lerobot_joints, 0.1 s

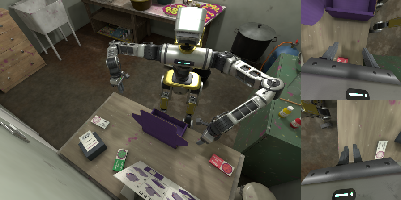R joints 123 108 -109 134 -84 95 -63, 274 -372 181, 14 14 -98, 99 0 14, 14. L joints 104 44 -110 93 -68 73 -70, 467 175 148, -7 -22 -97, -92 40 -3, 74. Torso joints 436. Base. Camera 866 27 969, -57 -19 -80, -26 96 -5
{"right_j1.pos": 123.2, "right_j2.pos": 108.2, "right_j3.pos": -108.5, "right_j4.pos": 133.6, "right_j5.pos": -84.5, "right_j6.pos": 95.4, "right_j7.pos": -62.7, "right_grip.pos": 13, "left_j1.pos": 104.3, "left_j2.pos": 43.9, "left_j3.pos": -109.8, "left_j4.pos": 93.3, "left_j5.pos": -68.1, "left_j6.pos": 73.2, "left_j7.pos": -69.8, "left_grip.pos": 67, "t1.pos": 435.6, "forward.pos": 0.0, "left.pos": 0.0, "turn_left.pos": 0.0}

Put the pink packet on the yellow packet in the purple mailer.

{"right_j1.pos": 123.2, "right_j2.pos": 108.1, "right_j3.pos": -108.5, "right_j4.pos": 133.6, "right_j5.pos": -84.5, "right_j6.pos": 95.4, "right_j7.pos": -62.7, "right_grip.pos": 13, "left_j1.pos": 104.6, "left_j2.pos": 43.4, "left_j3.pos": -111.0, "left_j4.pos": 84.6, "left_j5.pos": -71.8, "left_j6.pos": 78.5, "left_j7.pos": -79.4, "left_grip.pos": 67, "t1.pos": 435.6, "forward.pos": -0.1, "left.pos": 0.0, "turn_left.pos": 0.0}
